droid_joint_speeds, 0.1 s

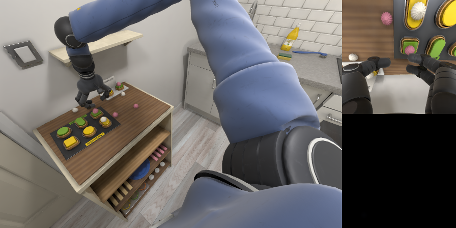R joints 118 30 -119 108 -63 5 69, 802 -110 86, 24 5 -97, -13 99 2, 37, tips 0 -31 158, 15 29 160, -15 29 161. Torso joints 605. Base. Camera 118 -55 563, 54 -45 -71, -64 -77 0

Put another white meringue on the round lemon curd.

[-0.03, 0.32, -0.09, -0.11, 0.14, -0.06, -0.33, 0.76, 0.000, 0.000, 0.000, 0.000, 0.000, 0.000, 0.000, 0.000, 0.000, 0.004, 0.000, 0.000, 0.00]
